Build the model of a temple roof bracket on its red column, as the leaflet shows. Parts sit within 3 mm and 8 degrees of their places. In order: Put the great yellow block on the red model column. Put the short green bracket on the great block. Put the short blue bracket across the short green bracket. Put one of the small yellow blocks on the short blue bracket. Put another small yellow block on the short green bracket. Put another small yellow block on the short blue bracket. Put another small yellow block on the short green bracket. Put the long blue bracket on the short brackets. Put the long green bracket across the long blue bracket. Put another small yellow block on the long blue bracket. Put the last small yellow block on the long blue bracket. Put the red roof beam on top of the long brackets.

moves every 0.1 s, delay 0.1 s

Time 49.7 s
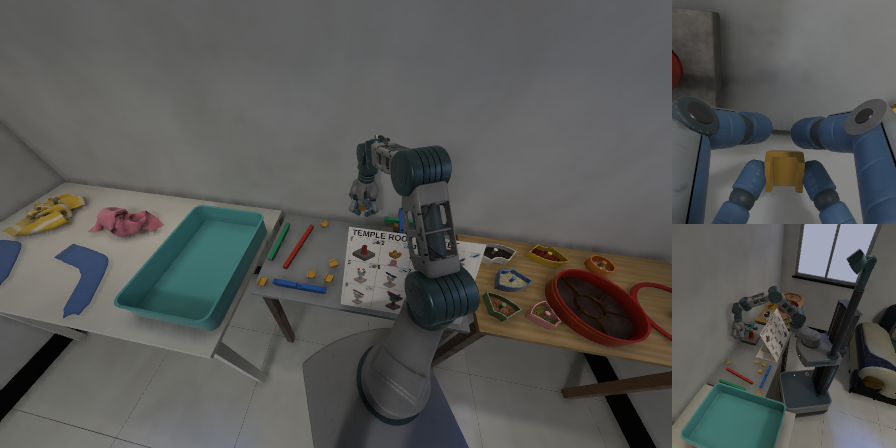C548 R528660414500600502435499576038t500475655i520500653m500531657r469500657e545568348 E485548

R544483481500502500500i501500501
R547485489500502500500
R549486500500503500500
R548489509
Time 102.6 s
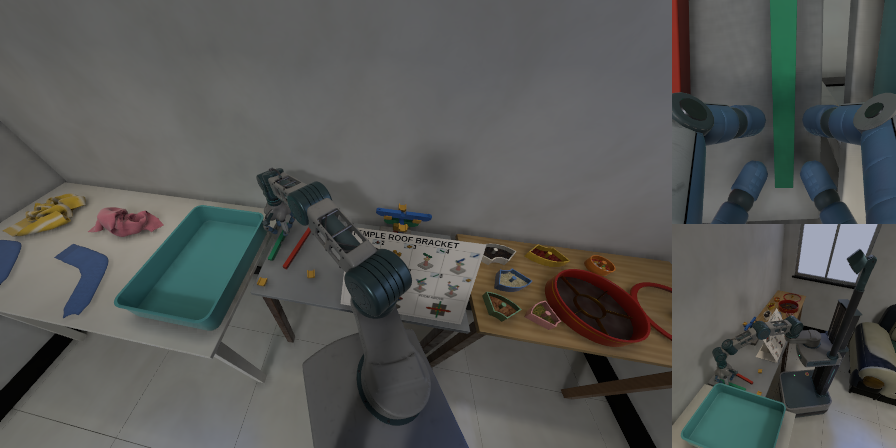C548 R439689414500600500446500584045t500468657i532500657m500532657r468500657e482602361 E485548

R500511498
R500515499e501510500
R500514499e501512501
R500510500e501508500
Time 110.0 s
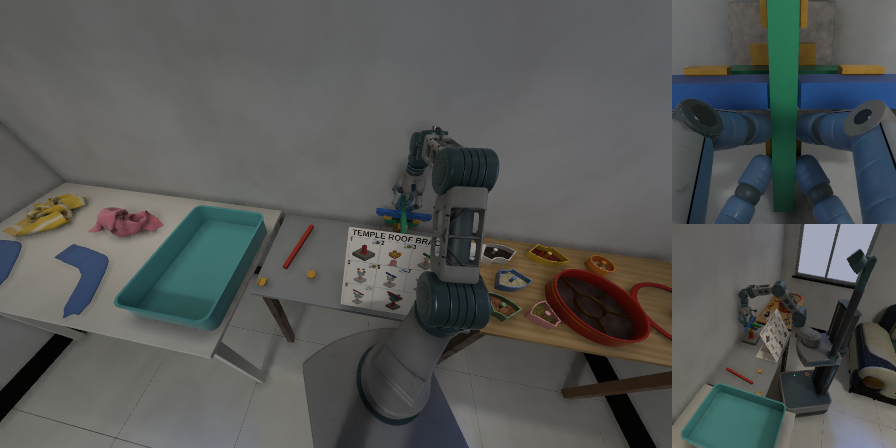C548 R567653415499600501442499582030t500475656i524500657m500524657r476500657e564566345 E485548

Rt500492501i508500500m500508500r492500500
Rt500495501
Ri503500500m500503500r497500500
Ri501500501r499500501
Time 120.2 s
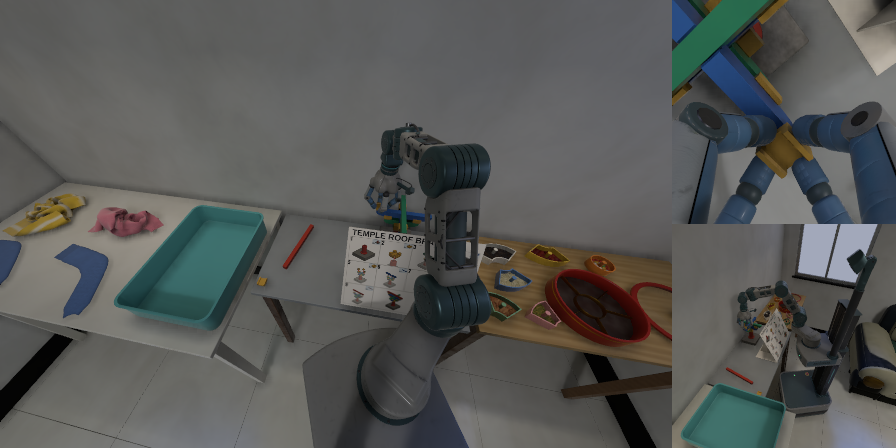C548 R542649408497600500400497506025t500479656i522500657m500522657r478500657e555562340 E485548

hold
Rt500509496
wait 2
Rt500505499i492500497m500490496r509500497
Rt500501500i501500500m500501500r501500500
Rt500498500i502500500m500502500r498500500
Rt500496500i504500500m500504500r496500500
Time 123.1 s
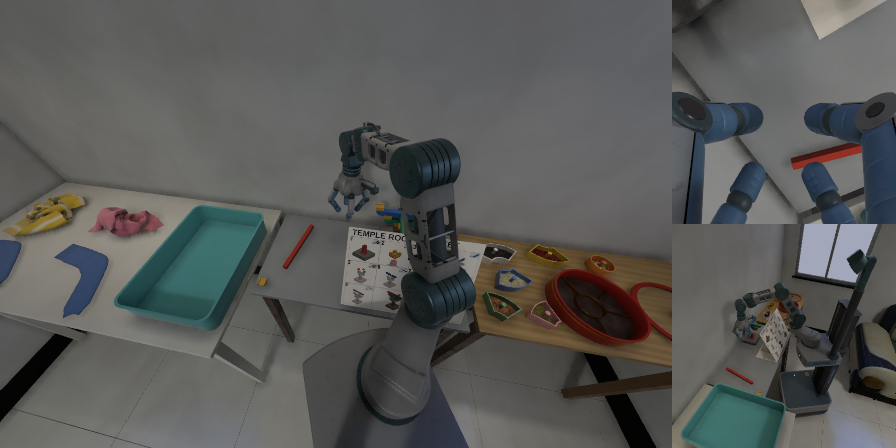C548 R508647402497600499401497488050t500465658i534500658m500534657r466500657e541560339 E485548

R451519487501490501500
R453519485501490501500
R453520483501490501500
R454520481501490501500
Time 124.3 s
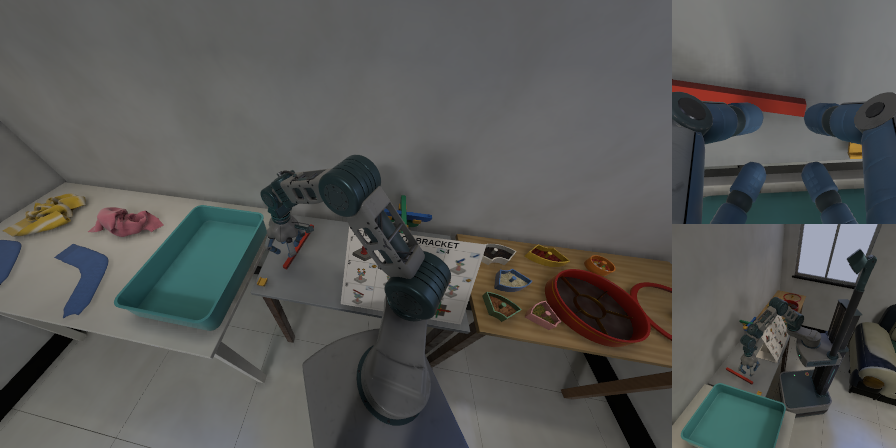C548 R451673373494600501416496445050t500465658i534500658m500534657r466500657e507569338 E485548

R462519467500491500500
R463520469500492500500
R465522471501493501500
R472522476501494501500
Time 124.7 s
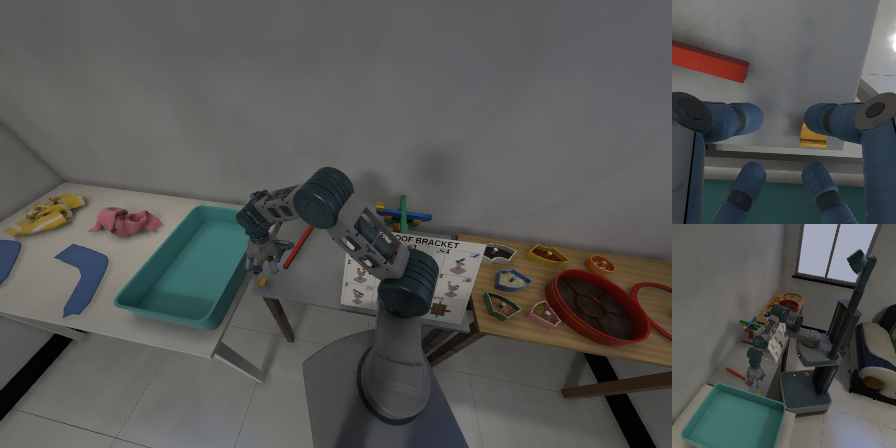C548 R435681359494600501424496435050t500465658i534500658m500534657r466500657e494574334 E485548

R482521484
R491515492500498501500
R497508497
hold
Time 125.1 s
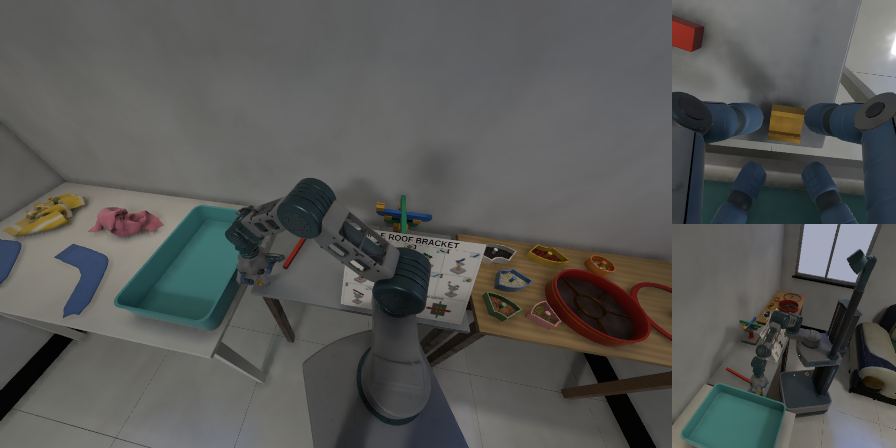C548 R428689353493600501427496432050t500465658i534500658m500534657r466500657e486579332 E485548

hold
hold
R501503500
R501508500
R501513500
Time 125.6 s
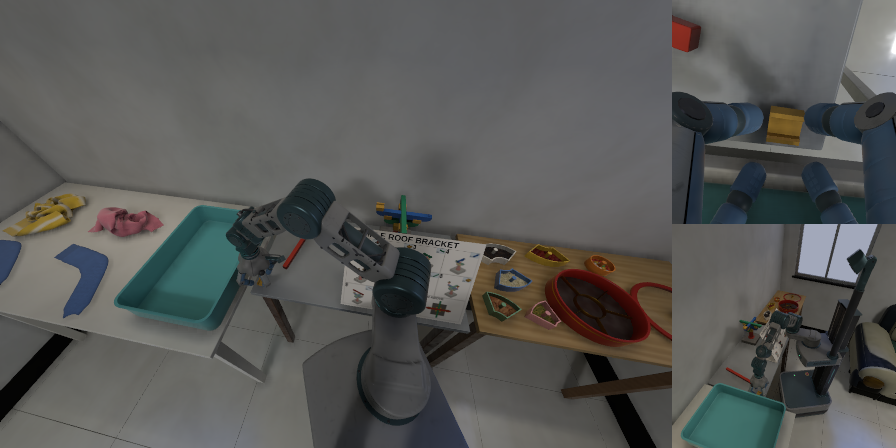C548 R428690353493600501427495432050t500465658i534500658m500534657r466500657e486580332 E485548

R500516500
R500515500
R500512500
R500507500
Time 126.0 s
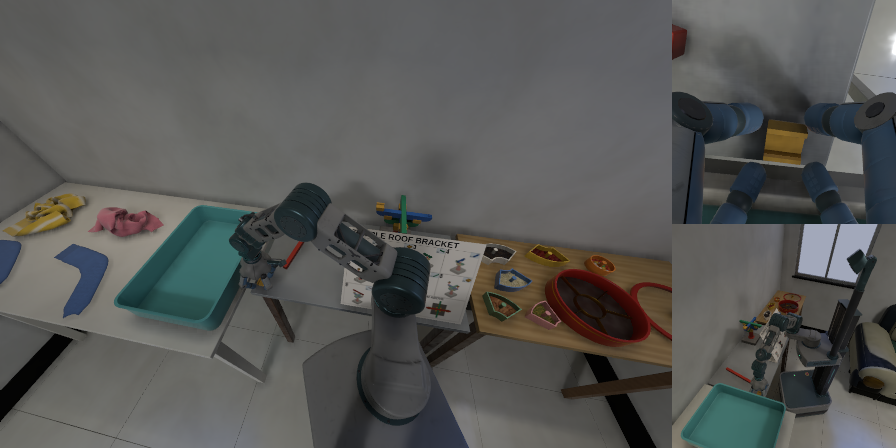C548 R428696353493600501427495432050t500465658i534500658m500534657r466500657e484583333 E485548

hold
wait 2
Rt500513499i487500499m500489500r511500500
hold
Rt500513500i487500500m500488500r511500500
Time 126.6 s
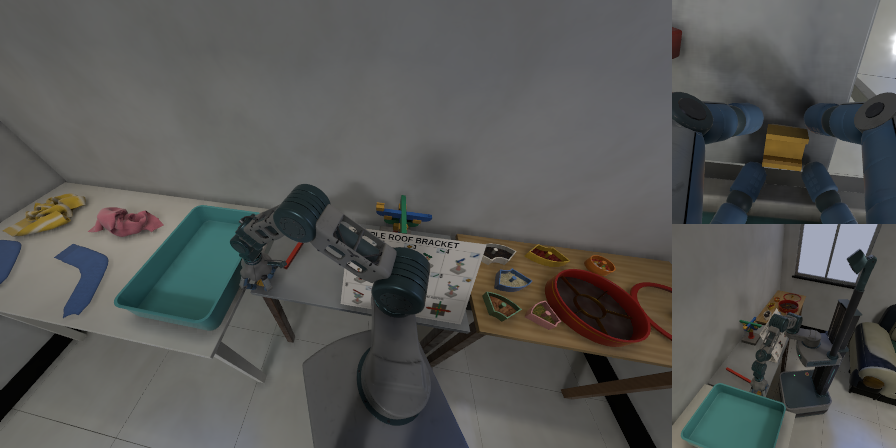C548 R428697353493600501427495432046t500468658i532500658m500533657r467500657e483584333 E485548

Rt500502499i497500499m500497499r503500499
Rt500505498i491500496m500491496r509500496
Rt500509495i485500492m500484492r515500492
Rt500510495i483500492m500483492r517500492
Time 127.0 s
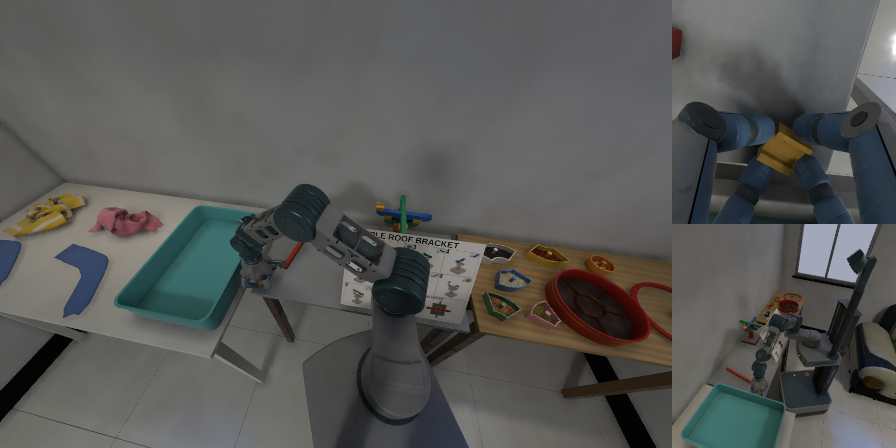C548 R428697353493600501427495432028t500477657i523500657m500524657r476500657e483584333 E485548

Rr515500493
hold
hold
Ri485500492
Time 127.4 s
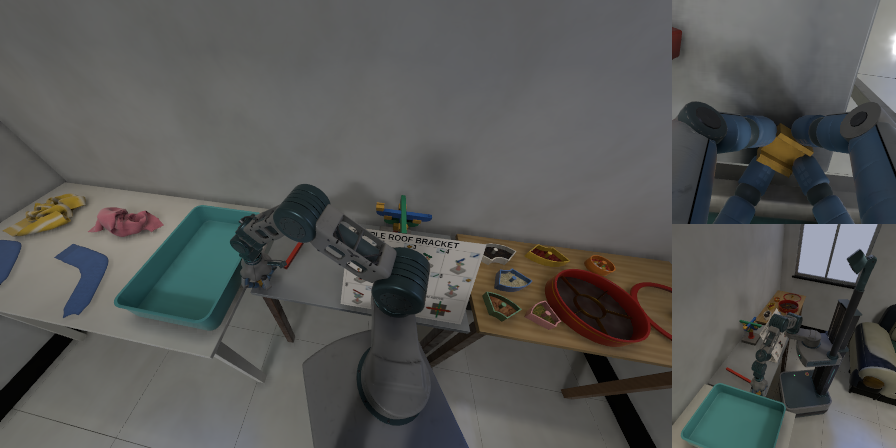C548 R428697353493600501427495432025t500479656i521500657m500523657r477500656e483584333 E485548

hold
R500497500
R500490500
R501479500500502500500
R501467500500503499500
R501456501500506499500e517479493
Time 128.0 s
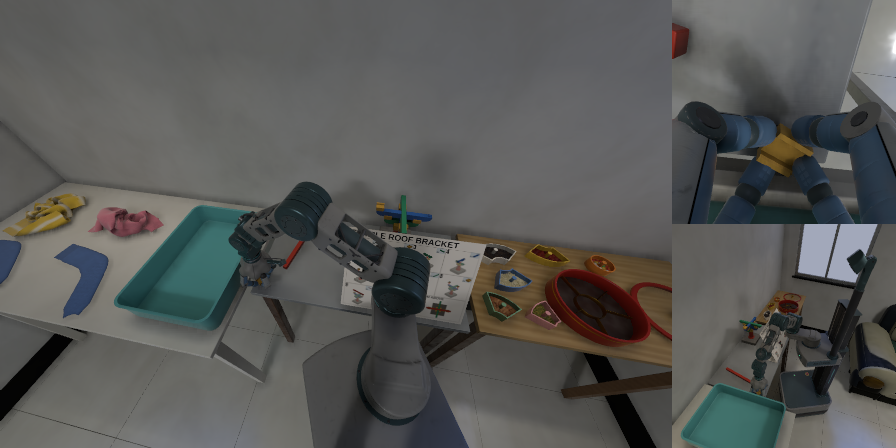C548 R428693353493600501427495432025t500479656i521500656m500523657r477500656e485581332 E485548

R502448501500509500500
R504445502500511500500
R506445503499512499500
R508445505499513499500
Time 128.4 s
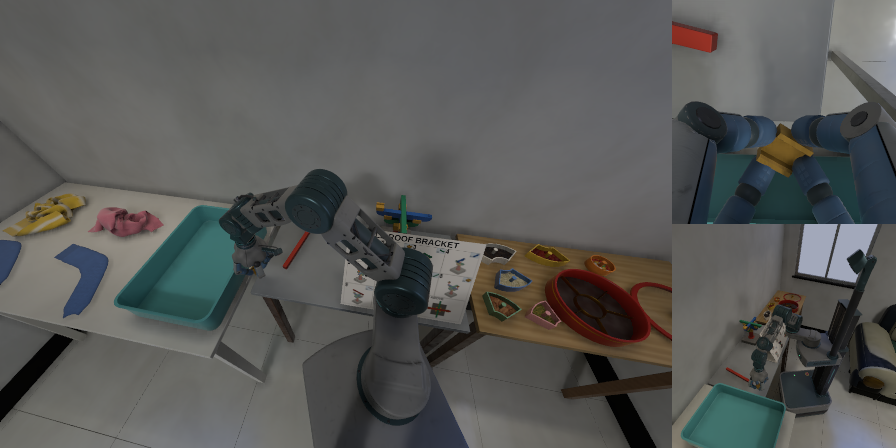C548 R429672353493600502419495441025t500479656i521500656m500523657r477500656e492571329 E485548

R511445506500514499500
R517449509500515499500
R524454512499515499500
R533464518499515499500
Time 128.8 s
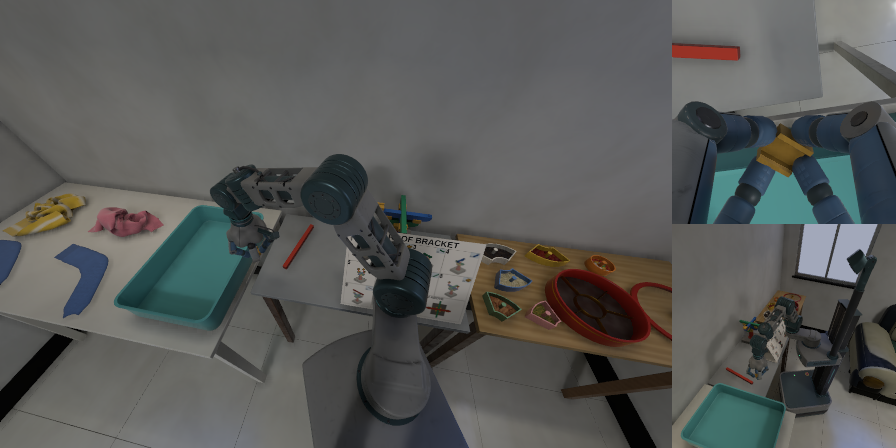C548 R434649356494600503409496459025t500479656i521500656m500523657r477500656e501562327 E485548

R541478521500515499500
R546491524500515500500
R549497525500515500500
R550499526500515499500
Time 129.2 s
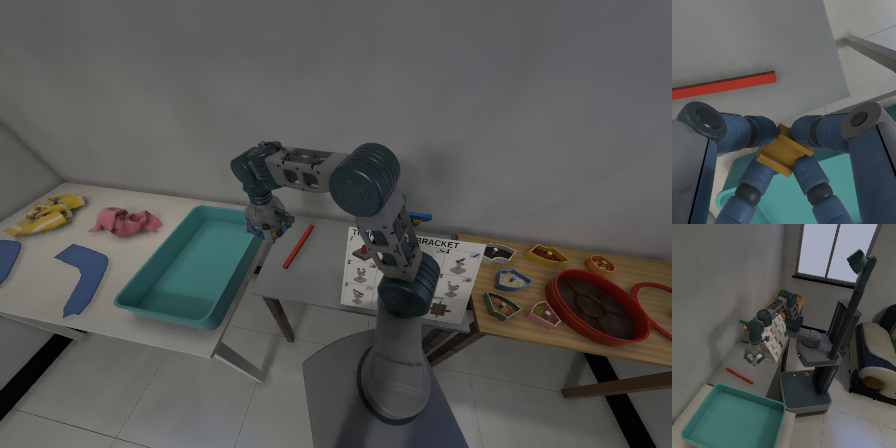C548 R451639365495600504402496480025t500479656i521500656m500523657r477500656e514557327 E485548

R549500526500516499500
R550500525500515500500e528500502
R551500524500514500500
R552500522500514500500
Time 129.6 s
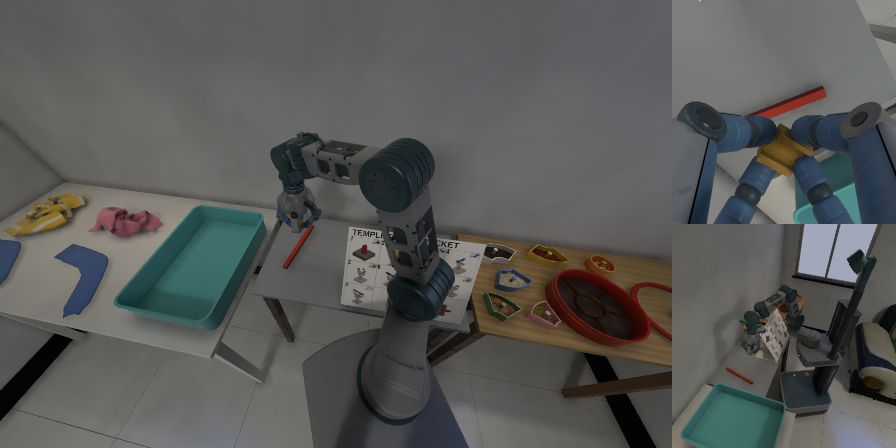C548 R472639376496600505400496503025t500479656i521500656m500523657r477500656e527555327 E485548

R551500520500513499500
R552500519500512500500
R553500518500511500500
R553500516501508500500
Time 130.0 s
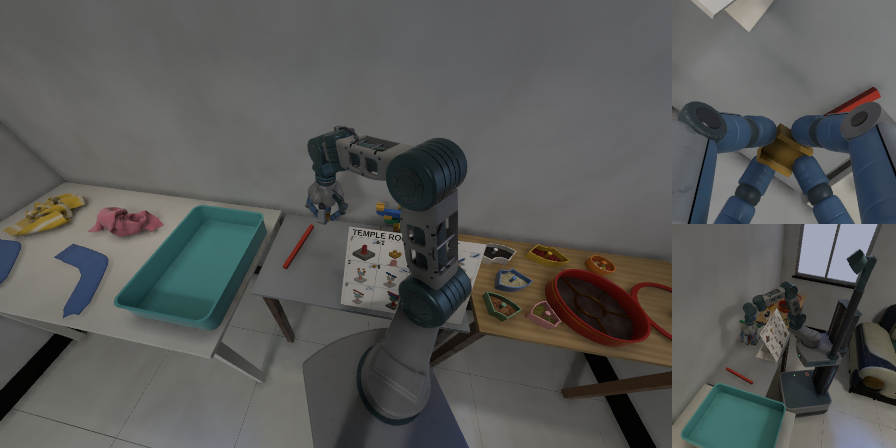C548 R494639385497600506403496522025t500479656i521500656m500523657r477500656e538554326 E485548

R553500514
R555500512500501499500
R555500511
R554500510
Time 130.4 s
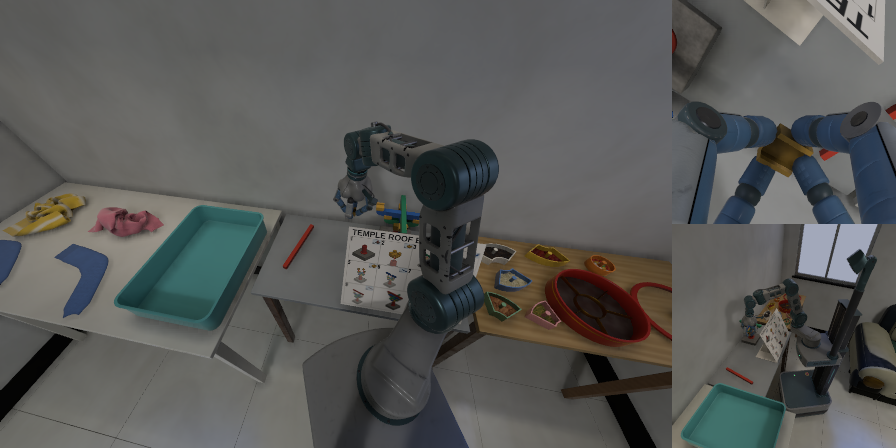C548 R517639392497600507404496529025t500479656i521500656m500523657r477500656e548553325 E485548

R555499508
R556499506
R556500505e524504497
R555500504
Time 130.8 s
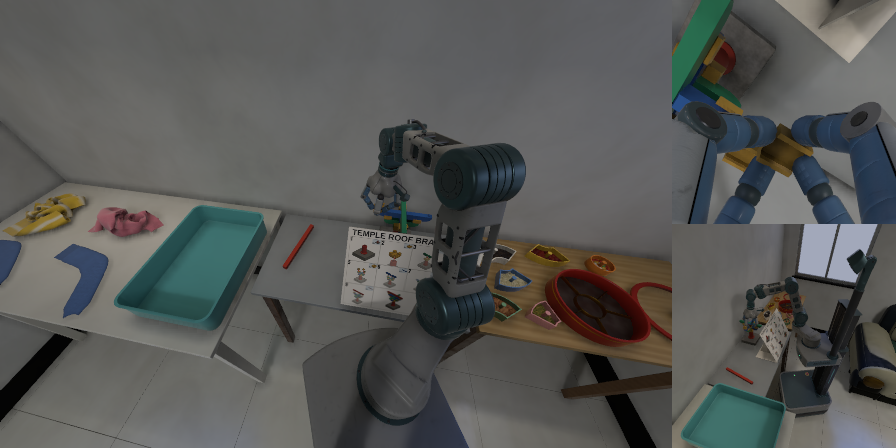C548 R540639396497600506404496529025t500479656i521500656m500523657r477500656e557554324 E485548

R556500503
R543500503
R521500502
hold
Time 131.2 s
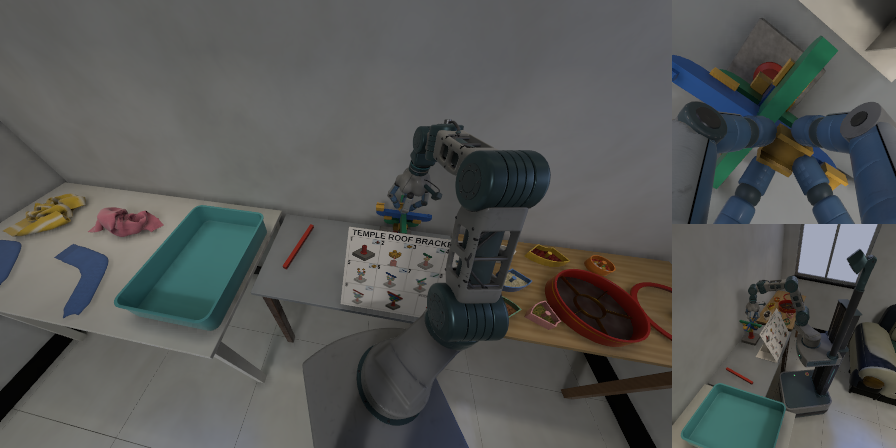C548 R562639398497600506404496529025t500479656i521500656m500523657r477500656e566555324 E485548

hold
hold
hold
R499500500
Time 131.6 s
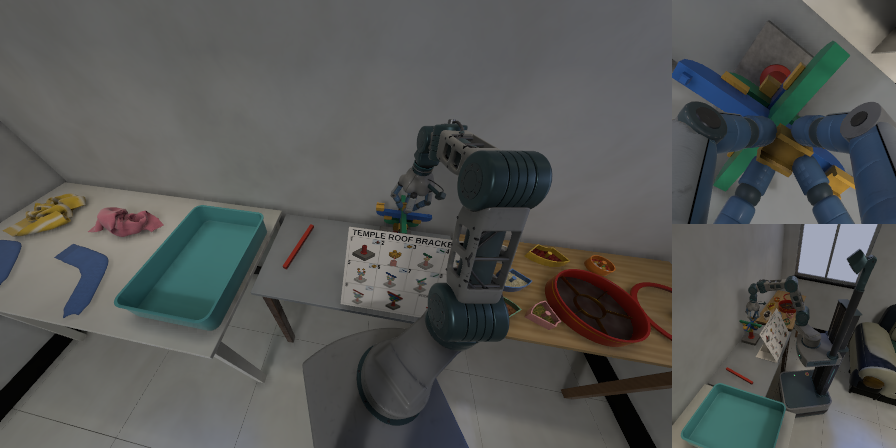C548 R564639398498600506404496529025t500479656i521500656m500523657r477500656e566555324 E485548

hold
R499500500
hold
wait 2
R523500501
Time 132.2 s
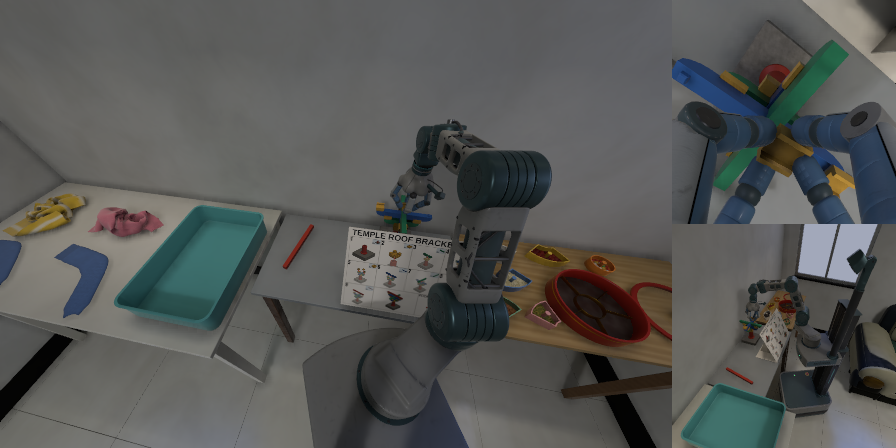C548 R563639398498600506404496529025t500479656i521500656m500523657r477500656e566555324 E485548

R546501503
R555504503
R548507503
R532511502
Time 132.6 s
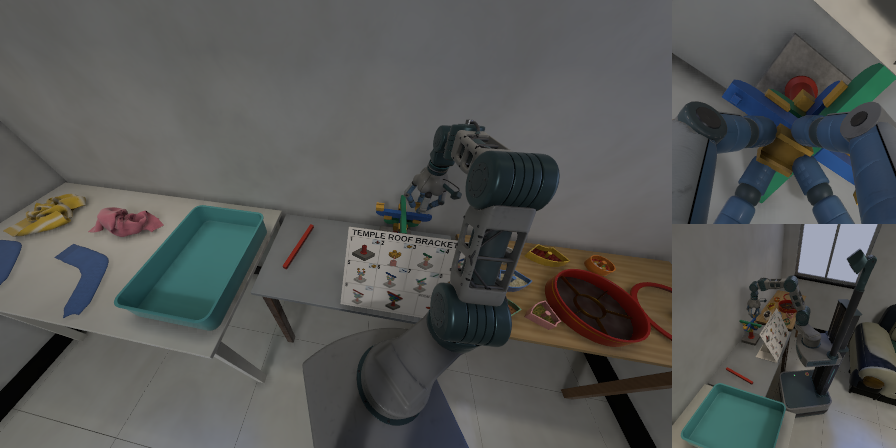C548 R578640399498600506404496529025t500479656i521500656m500523657r477500656e571557326 E485548

R518514501
R507510501
R501504500
hold
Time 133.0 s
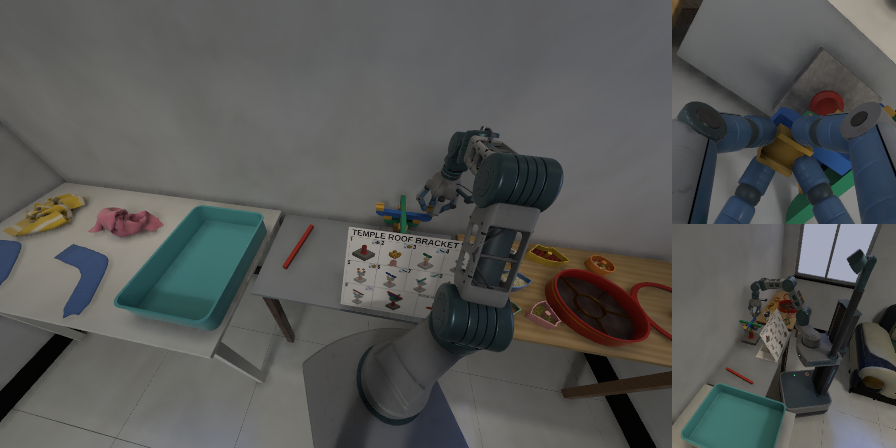C548 R588644400497600506404496529025t500479656i521500656m500523657r477500656e576559328 E485548

Rt500507497i484500492m500484492
hold
hold
R500501500500501502500
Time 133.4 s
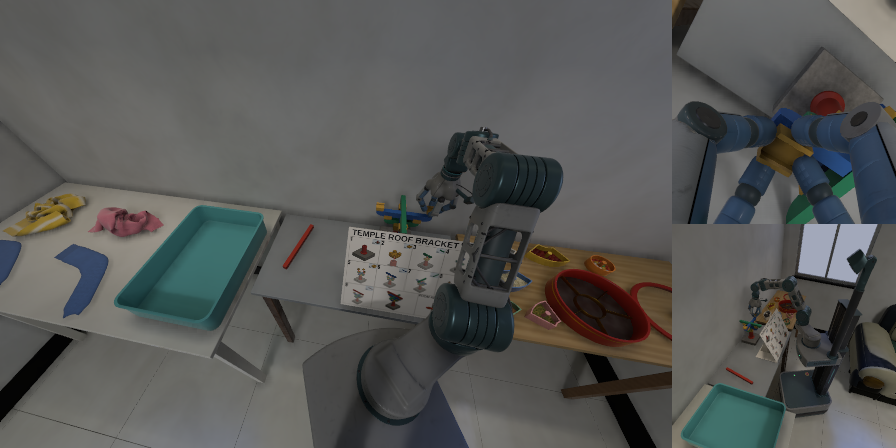C548 R588645400498600506404496529025t500479656i521500656m500523656r477500656e576559328 E485548

R501502499500501503500
R502503499500501504500
R501503499500501504500
R501505499
